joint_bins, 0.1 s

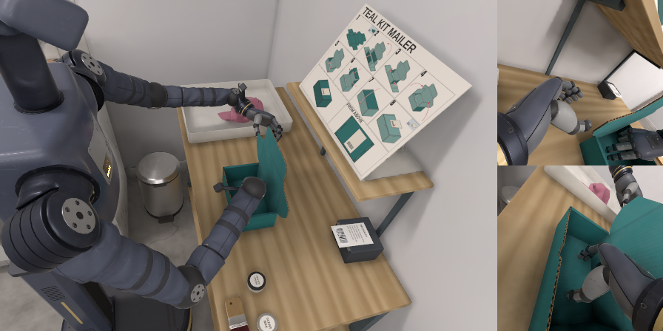R joints 32 7 -47 83 41 -65 -28, 509 68 32, 5 -1 -100, 33 94 1, 76, tips 15 3 124, 24 92 126, 6 95 125, -10 40 66, -21 39 59. L joints 36 37 -27 53 122 -58 -13, 635 260 139, -7 -94 -34, -100 7 0, 52, tips 15 -13 125, 21 -80 125, 4 -80 126, -13 -81 121, -27 -83 109. Torso joints 782. Base. Camera 258 -550 920, 24 64 -73, 96 -27 9

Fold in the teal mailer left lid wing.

128 127 128 124 128 131 126 185 128 130 128 128 127 128 128 130 128 128 128 128 128 128 128 127 127 128 127 130 119 125 138 128 128 128 128 128 128 128 128 128 128 128 128 128 128 128 128 128 128 128
